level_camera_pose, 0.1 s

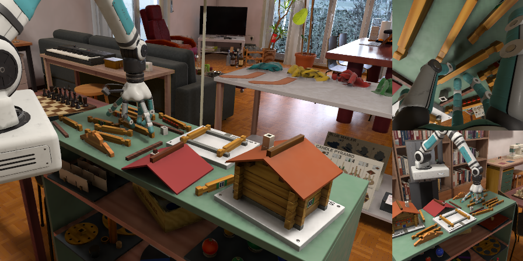R -194 437 1090, 0 100 0, 65 0 76, 24, tips 0 -20 147, 112 -37 129, 12 16 146, -12 16 147, -112 -36 129. Base. Camera 470, 1 39 92, 100 -3 0
R451609522500600500565500576024t500500500i500500500m500500500r500500500l500500500 B500500500

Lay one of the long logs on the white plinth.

R452612523500600500565500576020t500503500m498498500r502498500
